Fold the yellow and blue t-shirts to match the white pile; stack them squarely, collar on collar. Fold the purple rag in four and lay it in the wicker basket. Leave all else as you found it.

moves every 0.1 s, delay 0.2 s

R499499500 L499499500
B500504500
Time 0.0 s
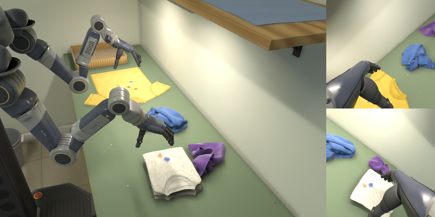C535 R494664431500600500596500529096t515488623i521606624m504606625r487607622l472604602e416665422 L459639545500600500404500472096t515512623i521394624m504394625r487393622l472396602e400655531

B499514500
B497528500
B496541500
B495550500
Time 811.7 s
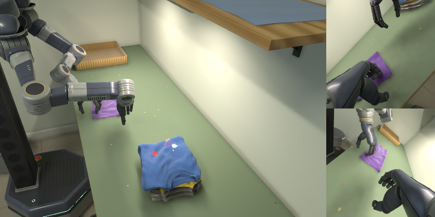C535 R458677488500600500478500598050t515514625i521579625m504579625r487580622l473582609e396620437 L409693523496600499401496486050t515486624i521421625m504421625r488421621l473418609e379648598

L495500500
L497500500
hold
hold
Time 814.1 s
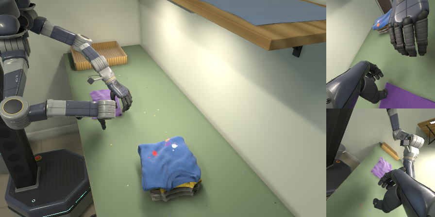C535 R435684487493597523471476592040t515519624i521574625m504574625r487575622l473577609e377632433 L449688523500600500413500550036t515478624i521427625m504427625r488427621l473425609e388635606

hold
L497502500t500505500i500496500m500496500r500496500l500495500
L495504499501500501500i500495500r500495500e501498498
L493506499501500502500i500496500m500496500e501498497
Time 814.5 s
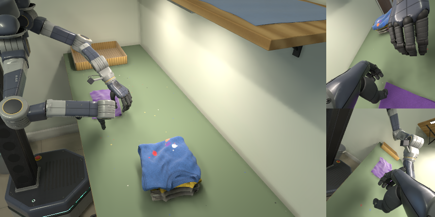C535 R434684487493597523471476592040t515519624i521574625m504574625r487575622l473577609e377632432 L449688523500600500413500550038t515479624i521427625m504426625r488426622l472424609e388635606

L494507499501500502500t500502500
L495509500
L497508500501500501500
L498507501
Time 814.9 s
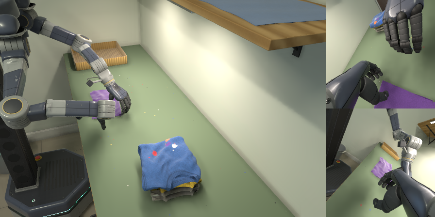C535 R434684487493597523471476592040t515519624i521574625m504574625r487575622l473577609e377632433 L447692523497600502414497550046t515483624i521423625m504423625r488422621l472420609e388635605

L498506501500500501500
L499505501
L499503500
hold
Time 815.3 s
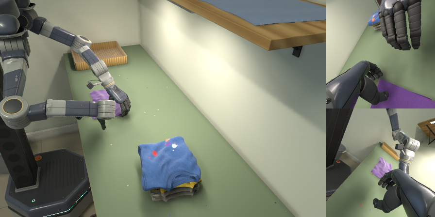C535 R435684487493597523471476592040t515519624i521574625m504574625r487575622l473577609e377632433 L446695523496600502414495550046t515483624i521423625m504422625r488422621l472420609e387636604

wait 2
Lt500495500i500505500m500505500r500505500l500504500
hold
Lt500495500i500505500m500505500r500505500l500504500
Lt500496500i500505500m500505500r500505500l500504500
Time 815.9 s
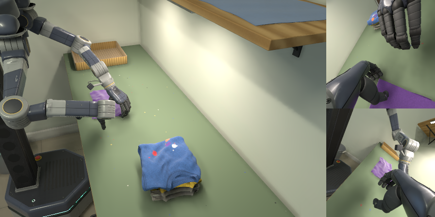C535 R435684487493597523471476592040t515519624i521574625m504574625r487575622l473577609e377632433 L446695523496600502414495550041t515481624i521425625m504425625r488425622l472422609e387636604

Lt500496500i500505500m500505500r500505500l500505500
Li500505500m500505500r500505500l500505500
Lt500496500i500505500m500505500r500505500l500505500
L499500501t500496500i500505500m500505500r500505500l500505500
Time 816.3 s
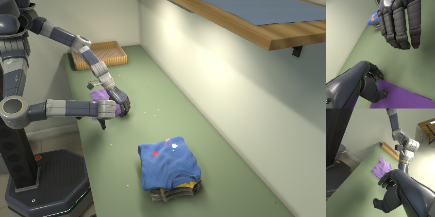C535 R435684487493597523471476592040t515519624i521574625m504574625r487575622l473577609e377632433 L446695523496600502414495550030t515476624i521432625m504431625r488431622l472428609e387636604

Lt500496500i500505500m500505500r500505500l500505500
Lt500496500i500505500m500506500r500505500l500505500
Lt500496500i500505500m500506500r500505500l500506500
Lt500496500i500506500m500506500r500505500l500506500
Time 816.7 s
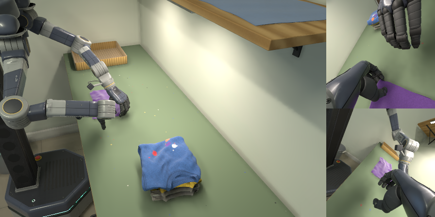C535 R435684487493597523471476592040t515519624i521574625m504574625r487575622l473577609e377632433 L447695523496600502414495550020t515472624i521438626m504437626r488437622l472434609e387636604

Lt500495500i500506500m500506500r500505500l500506500
Lt500495500i500506500m500506500r500505500l500506500
Lt500495500i500506500m500506500r500505500l500506500
Lt500495500i500506499m500506499r500505500l501506500
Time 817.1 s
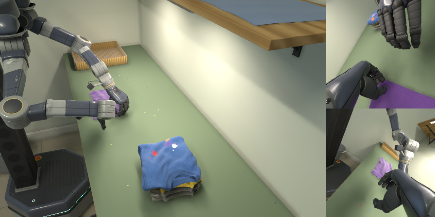C535 R434684487493597523471476592040t515519624i521574625m504574625r487575622l473577609e377632433 L447695523496600502414495550008t515467625i521444626m504445626r488443622l472442609e387636604

Lt500494500i500507498m500506499r500505500l501506500
Lt500494499m500505499r500505500
Lt500494499r500505500l500503500
Lt500492498r500503500
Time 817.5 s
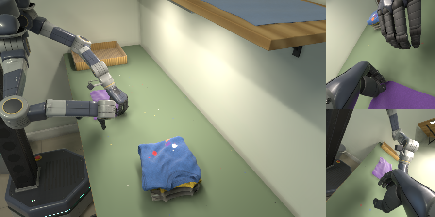C535 R434684487493597523471476592040t515519624i521574625m504574625r487575622l473577609e377632433 L447695523496600502414495550000t515464625i521449626m504450626r488449622l472449610e387636604

Lt501487496i499506498m500504498
Lt501485495i499508497
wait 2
L498497501t501481493i498510496m501506497
L498494501500501500500t502478492i498511496
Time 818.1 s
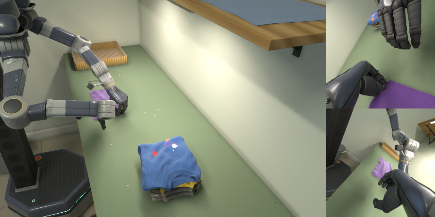C535 R434684487493597523471476592040t515519624i521574625m504574625r487575622l473577609e377632433 L446695523496600502414495550000t516463625i522450626m503451626r487453622l472451610e387636604

R499499501 L499490501i498512495m501506496
L498487502500502499500
L497487503m502506496
L498487503499502499500m502506497
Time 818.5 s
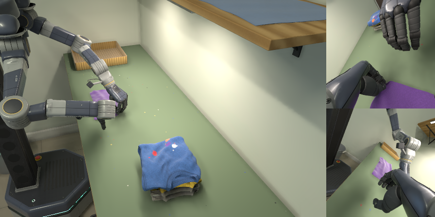C535 R435684487493597523471476592040t515519624i521574625m504574625r487575622l473577609e377632433 L446692523496600502415495552000t515462625i520451625m503452626r487453622l472451610e388635605

L498487503499503499500
L498487504499504499500e502494508
L497488504499505499500
L497488505499506499500
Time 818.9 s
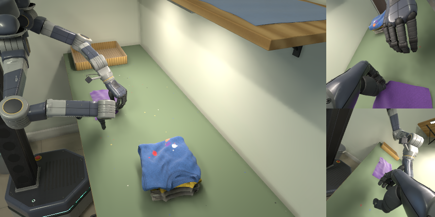C535 R435684487493597523471476592040t515519624i521574625m504574625r487575622l473577609e377632433 L446686524498600501417497556000t515462625i520451625m505451626r487453622l472451610e388634608

L497488506499506499500
L497488506499505499500
L497490505500504499500
L497493503500503499500
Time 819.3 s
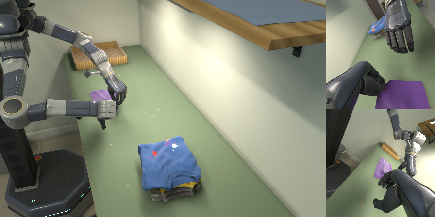C535 R435684487493597523471476592040t515519624i521574625m504574625r487575622l473577609e377632433 L445681527499600500422499562000t515462625i520451625m505451626r487453622l472451610e388633613

L498497502
hold
hold
hold
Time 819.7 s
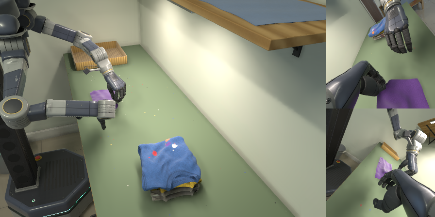C535 R435684487493597523471476592040t515519624i521574625m504574625r487575622l473577609e377632433 L445680527500600500424500564000t515462625i520451625m505451626r487453622l472451610e388632614

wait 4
R499499504502501499500t500496500i500504500m500504500r500503500l500504500 L499499501499501500500
R498500507504501497500t500495500i500505500m500505500r500505500l500505500 L498498502499502499500
R498500511506502495500 L498498503499503498500
R498500514509503493500 L498498503498504498500
R498501515510503493500 L498498504498504498500
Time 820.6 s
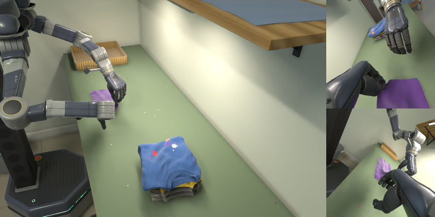C535 R435684489496596527471473592048t515516624i521578625m504578625r487579622l473581609e374635433 L444679528501600499425501566000t515462625i520451625m505451626r487453622l472451610e387633615

R497502516509503493500 L499498504498504498500
R498503517509503494500 L499499504498504498500
R498503516509503494500 L498499504498504498500
R498503516508503495500 L498498503498504498500
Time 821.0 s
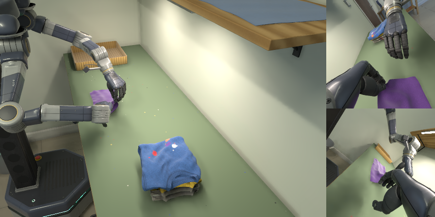C535 R435684496508591541472463588050t515514624i521579625m504579625r487580622l473582609e367642436 L444679529504600496429505571000t515462625i520451625m505451626r487453622l472451610e385634618

R498504516507503496500 L498498503498504498500
R499505516507504496500 L499498504498504499500
R499505517507503496500 L499498504498503499500
R499506517507503496500 L499498504498503498500
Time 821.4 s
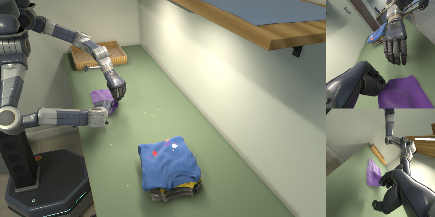C535 R435686504516585551473454585050t515514624i521579625m504579625r487580622l473582609e363648441 L444678530506600493434510574000t515462625i520451625m505451626r488453622l472451610e383635621

R498506516506503496500 L499499503498504498500
R498505513505502497500 L498499502
R499504509504502498500 L499499502499502499500
R499502505 L499499501
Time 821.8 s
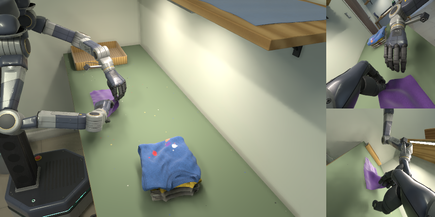C535 R435689511524578558474447581050t515514624i521579625m504579625r487580622l473582609e359654446 L444678531508599490438513577000t515462625i520451625m505451626r488453622l472451610e382636623

R499500502
hold
hold
hold
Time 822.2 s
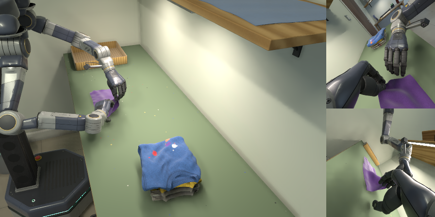C535 R435690513525576560475446580050t515514624i521579625m504579625r487580622l473582609e358655447 L444678532508599489439514578000t515462625i520451625m505451626r487453622l472451610e382636623

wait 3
R500499501500497498500 L499499501499501499500
R501499501500494497500 L498498502497502498500e498500505
R502500502500492496500 L498497502496502497500
R503500502500489494500 L498497502495503497500
R503499502500488494500 L498498502495504497500
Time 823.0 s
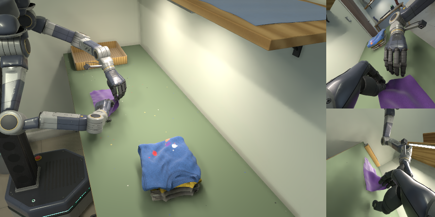C535 R436690513524575561468446578050t515514624i521579625m504579625r487580622l473582609e363654447 L444677532510598486441517579000t515462625i520451625m505451626r487453622l472451610e381637625

R503499503500488494500 L498498502495504496500
R503500503500488494500 L498498502494504496500
R502500503500489494500 L498498502494503496500
R503500504500489494500 L499498502495502496500
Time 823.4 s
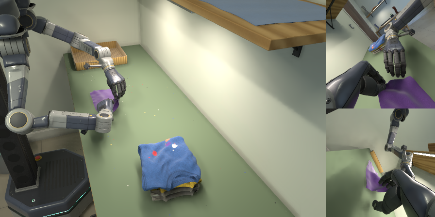C535 R437690514519573566450450570050t515514624i521579625m504579625r487580622l473582609e373651446 L444677532514596478447527580000t514463625i520451625m505451626r488453622l472451610e377640628

R502500505501488494500 L499498501496503497500
R502500505502488494500 L499498502496503498500
R502501507502488494500 L499498502497502498500
R502502508502488495500 L498498501497502498500
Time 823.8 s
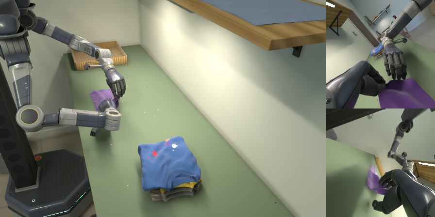C535 R439690516513571570433454559050t515514624i521579625m504579625r487580622l473582609e383648448 L444676532518594470452535580000t514463625i520451625m505451626r488453622l472451610e374643629

R502502509502488495500 L498498501497502498500
R501502510502488494500 L499499502497502498500
R501502510502489494500 L499499502496502498500
R500502509501491496500 L498499501497502499500
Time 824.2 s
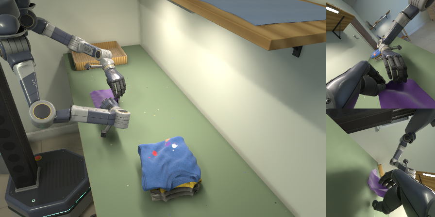C535 R440691519505567574420459544050t515514624i521579625m504579625r487580622l473582609e392646452 L444675533520592465455540580000t514463625i520451625m505451626r487453622l472451610e372645629

R500501507501494497500
L499499500499501499500
R499499501500499500500
L498499500500500500500
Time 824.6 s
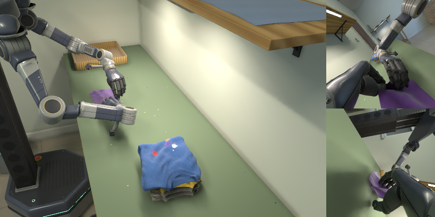C535 R440692523500565576413463533050t515514624i521579625m504579625r487580622l473582609e397645455 L444675533520590462458543580000t514463625i520451625m505451626r488453622l472451610e370646629

hold
hold
R498500503
R497500505
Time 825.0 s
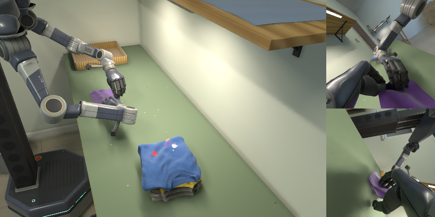C535 R440692523500565576413462532050t515514624i521579625m504579625r487580622l473582609e397644455 L444675533520590461458544580000t514463625i520451625m505451626r487453622l472451610e370646629

R496500507 L499499501
R496500509
R496500510
R496501510
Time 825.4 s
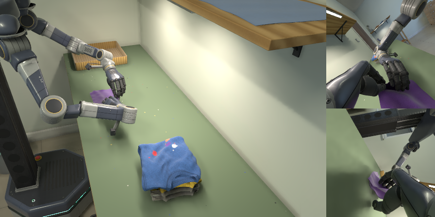C535 R439692525500565576413462532050t515514624i521579625m504579625r487580622l473582609e397645456 L444675533520590461458544580000t514463625i520451625m505451626r488453622l472451610e370646629

R495500510
R495499510
R495499510
R494500511499500500500
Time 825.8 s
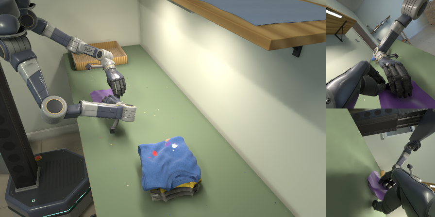C535 R438692529500565576413462532050t515514624i521579625m504579625r487580622l473582609e397646456 L444675533520590461458544580000t514463625i520451625m505451626r488453622l472451610e370646629

R493499510
R492499508499500500500
R492499505498500501500
R493499502498502502500
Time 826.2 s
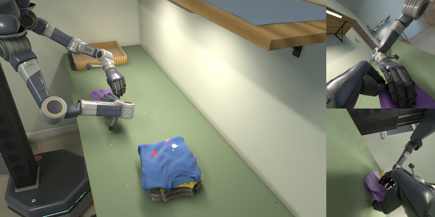C535 R436692534500566575413463533050t515514624i521579625m504579625r487580622l473582609e396647457 L444675533520590461458544580000t514463625i520451625m505451626r488453622l472451610e370646629

R492499500496504502500
R490498499495505503500
R490498498496504503500
R492498499497503502500
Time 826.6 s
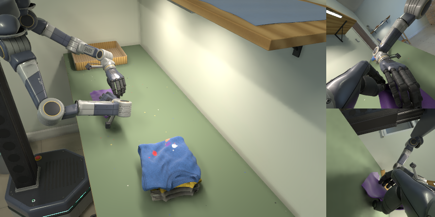C535 R433693534500570571416462538050t515514624i521579625m504579625r487580622l473582609e392648454 L444675533520590461458544580000t514463625i520451625m505451626r488453622l472451610e370646629

R496499500
hold
hold
hold
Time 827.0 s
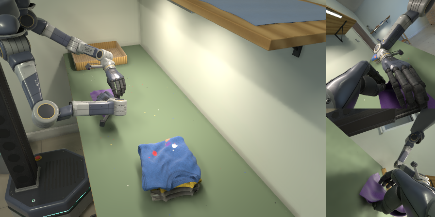C535 R430692534501573569418461543050t515514624i521579625m504579625r487580622l473582609e390649453 L444675533520590461458544580000t514463625i520451625m505451626r487453622l472451610e370646629

R498499500500501501500
R498499500499502502500
R497498500499503504500
R497498499499504505500
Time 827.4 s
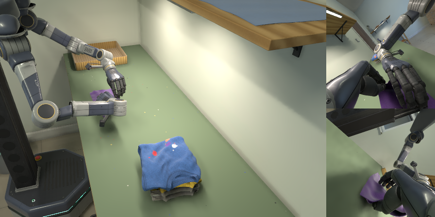C535 R430692534501573568420460544050t515514624i521579625m504579625r487580622l473582609e389649453 L444675533520590461458544580000t514463625i520451625m505451626r488453622l472451610e370646629

R497498499499505505500
R497498500499505505500
R497498500499504504500
R498499500499503503500
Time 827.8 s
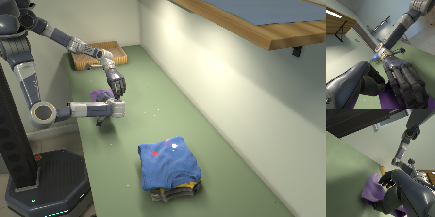C535 R429692533500574567426455550050t515514624i521579625m504579625r487580622l473582609e387650452 L444675533520590461458544580000t514463625i520451625m505451626r487453622l472451610e370646629

hold
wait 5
Rt500505500i500496500m500496500r500495500l500495500
Rt500506500i500495500m500495500l500494500
Ri500495500m500495500r500494500l500494500
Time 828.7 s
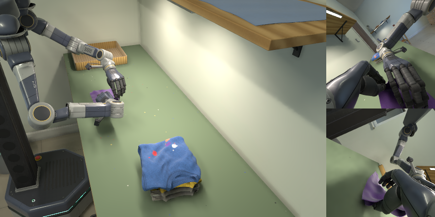C535 R429692533500575567429453552048t515515624i521578625m504579625r487579622l473581609e386650452 L444675533520590461458544580000t514463625i520451625m505451626r488453622l472451610e370646629

Rt500504500i500495500m500495500r500494500l500494500
Rt500503500i500495500m500495500r500494500l500494500
Rt500503500i500495500m500495500r500494500l500495500
Rt500503500i500495500m500495500r500494500l500495500
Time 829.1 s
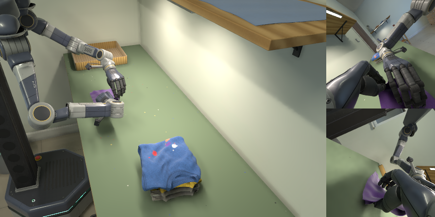C535 R429692533500575567429453552035t515521624i521571625m504572625r487571622l472572609e386650452 L444675533520590461458544580000t514463625i520451625m505451626r488453622l472451610e370646629

Rt500504500i500495500m500495500r500494500l500495500
Ri500495500m500495500r500494500l500495500
Rt500504500i500495500m500495500r500494500l500495500
Rt500504500i500495500m500495500r500494500l500495500
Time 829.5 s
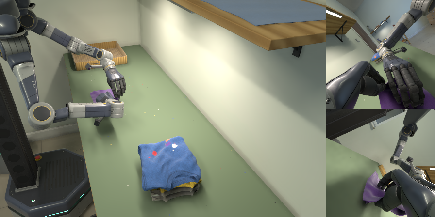C535 R429692533500575567429453552025t515525624i521565625m504566625r487564622l472566609e386650452 L444675533520590461458544580000t514463625i520451625m505451626r487453622l472451610e370646629

Rt500504500i500495500m500495500r500494500l500495500
Rt500504500i500495500m500495500r500494500l500495500
Rt500505500i500495500m500495500r500494499l500495500
Rt500505500i500494500m500495500r500494499l500495500
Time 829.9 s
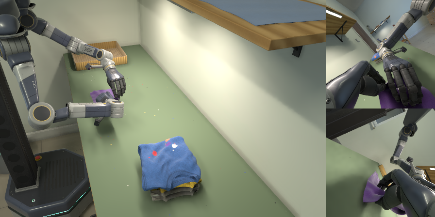C535 R429692533500575567429453552015t515529624i521559626m504559626r487556622l472560609e386650452 L444675533520590461458544580000t514463625i520451625m505451626r487453622l472451610e370646629

Rt500505500i500494500m500494500r500494500l500495500
Rt500505500i500494500m500494500r500495500l500495500
Rt500505500i500494499m500494500r500496500l501495500
Rt500505500i500494498m500494499l501495500
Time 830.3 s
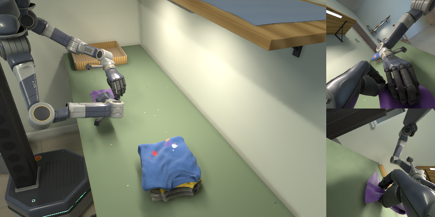C535 R429692533500575567429453552003t515535624i521553626m504553626r487549622l472554609e386650452 L444675533520590461458544580000t514463625i520451625m505451626r488453622l472451610e370646629

Rt500506499m500495499
Rt500505499i500497499m500497499
Rt501510497i499495498m500496498
Rt501514495i499492497m501495497
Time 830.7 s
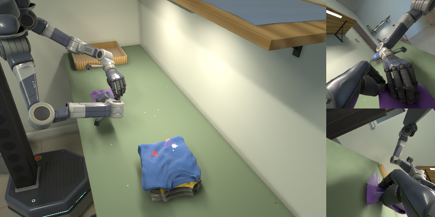C535 R429692533500575567429453552000t515535625i521550626m504550626r487547622l473549609e386650452 L444675533520590461458544580000t514463625i520451625m505451626r487453622l472451610e370646629

Rt501515495
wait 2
R497497500498502500500t502517495i499491497m500494497 L499499501
R496494500497504499500t502522492i498489495m500493496 L498498502500501500500
R494492501496506499500t502523492i498488495 L498497504
R492491502495508500500e484503494 L498496506501502500500
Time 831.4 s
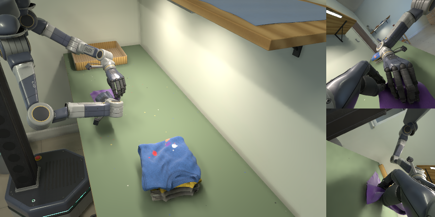C535 R429691533502576565430455556000t515535625i522550626m504550626r487547622l473549609e384650450 L444675533520590461459544580000t514463625i520451625m505451626r488453622l472451610e370646629

R492490503495508499500 L498497507
R492490503495508499500 L497497508501502501500
R492491504494509500500 L497497509501502501500
R493492505494509499500 L498496509501502500500
